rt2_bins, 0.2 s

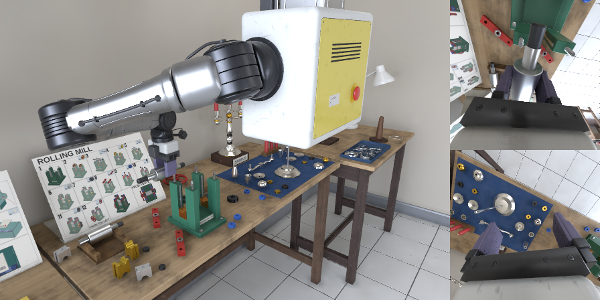R 326 -422 320, -31 -22 -93, -57 82 0, 94. L 421 132 229, 0 0 -100, -100 0 0, 42. Base. Camera -376 710 625, 64 -70 -32, -74 -67 -2

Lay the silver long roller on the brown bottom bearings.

0 128 128 128 128 128 128 0 117 92 133 128 128 128 167 128 128 128
